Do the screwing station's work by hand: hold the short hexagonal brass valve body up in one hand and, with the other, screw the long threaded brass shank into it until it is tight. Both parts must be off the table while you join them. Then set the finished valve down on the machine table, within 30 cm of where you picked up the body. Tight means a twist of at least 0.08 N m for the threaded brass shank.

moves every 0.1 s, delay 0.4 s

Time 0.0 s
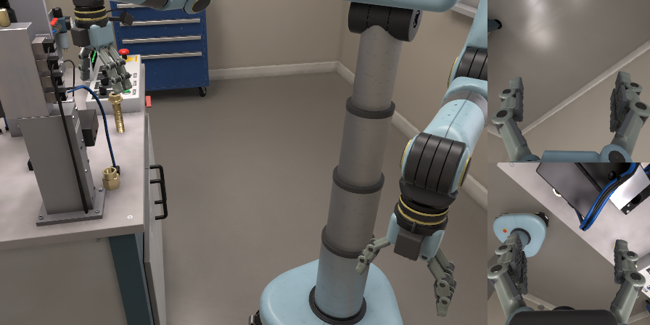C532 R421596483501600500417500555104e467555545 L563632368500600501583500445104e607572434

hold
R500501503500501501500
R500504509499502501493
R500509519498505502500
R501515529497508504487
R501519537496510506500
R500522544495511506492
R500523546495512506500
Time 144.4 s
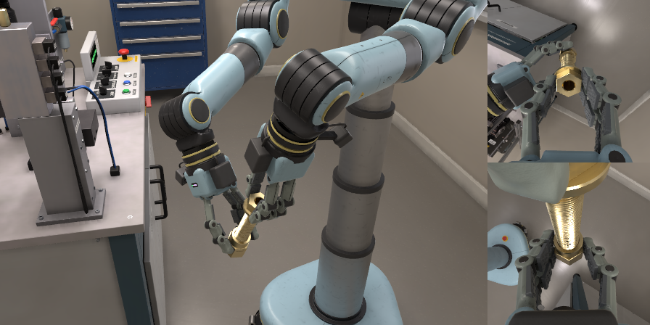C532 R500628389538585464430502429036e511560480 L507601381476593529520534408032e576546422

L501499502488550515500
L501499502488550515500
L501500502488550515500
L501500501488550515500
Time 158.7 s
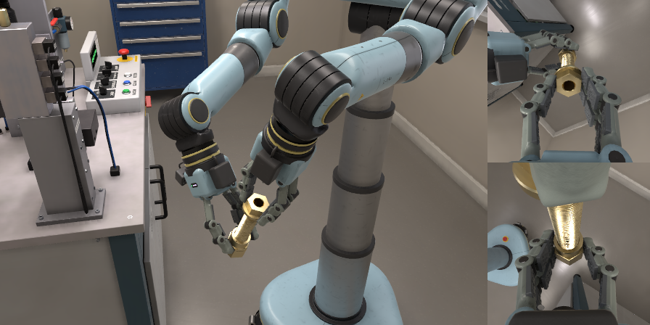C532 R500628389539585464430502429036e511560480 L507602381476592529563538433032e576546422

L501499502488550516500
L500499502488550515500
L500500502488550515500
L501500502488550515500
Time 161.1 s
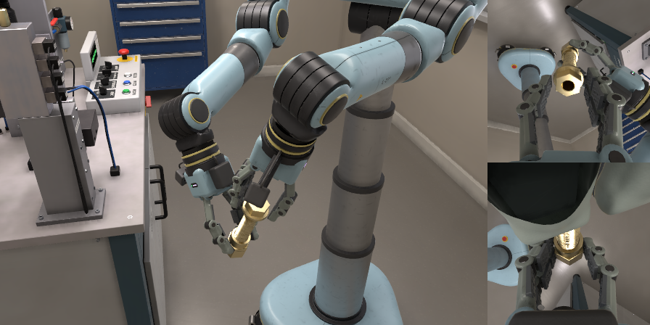C532 R500628389538585464430502429036e511560480 L507602381476592530407469521045e576546422

L500499501513451484500
L500499500513450484500
L500499501513450484500
L501499501513451484500
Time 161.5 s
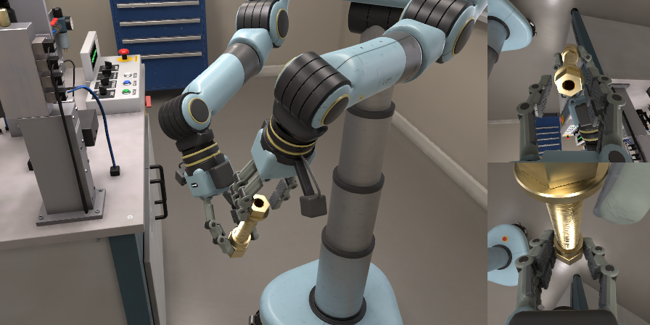C532 R500628389538585464430502429036e511560480 L507602381476592530415494447045e576546422

L501499501513451484500
L501499500513450484500
L500500501513450484500
L500500501513451485500
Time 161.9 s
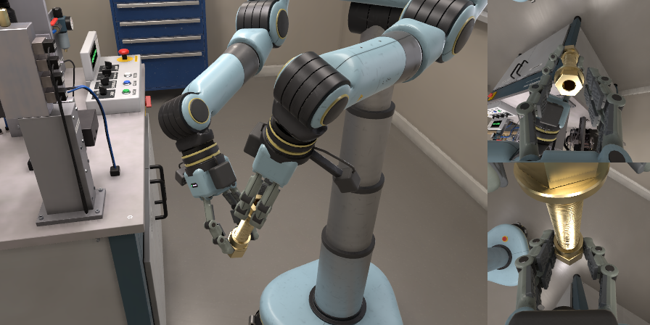C532 R500628389538585464430502429036e511560480 L507602381476592530475524406045e576546422

L500499501512451485500
L501499500513450484500
L501499501513450484500
L501499500513451484500
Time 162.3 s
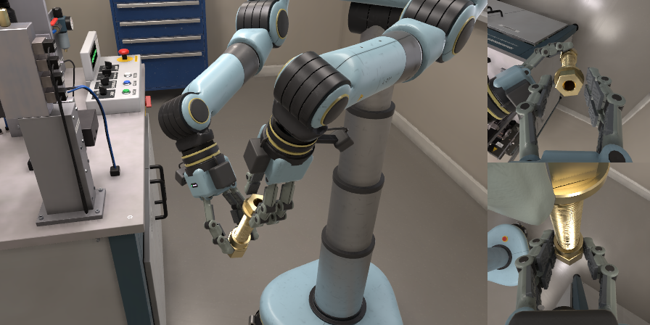C532 R500628389538585464430502429036e511560480 L507602381476592530551538423045e576546422

L500499501513451484500
L500499501513450484500
L500500501513450485500
L501500501513451485500
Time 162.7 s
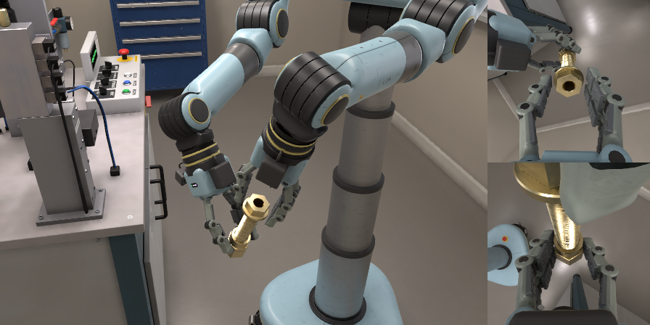C532 R500628389538585464430502429036e511560480 L507602381476592530595529487045e576546422

L501499500513451484500
L501499501513450484500
L500499501512450484500
L500499501512454485500
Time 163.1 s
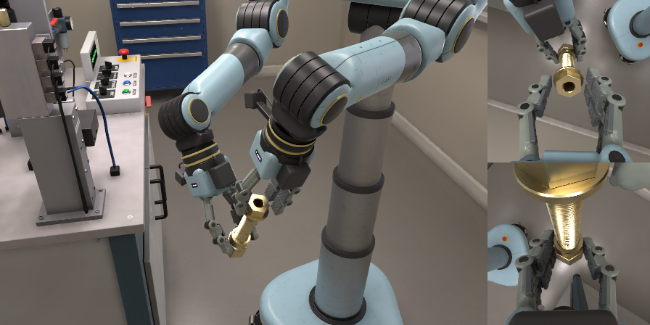C532 R500628389538585464430502429036e511560480 L507602381475592530581502559045e576546422

L500499500507471491500
hold
L501500501500499500500
L501499501500500500460
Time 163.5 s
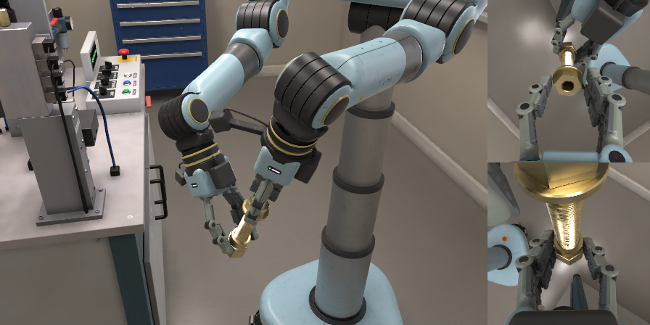C532 R500628389538585464430502429036e511560480 L507602381476592530518474595045e576546422

L501499501500500500460
L500499501500500500460
L500499501500501500465
hold
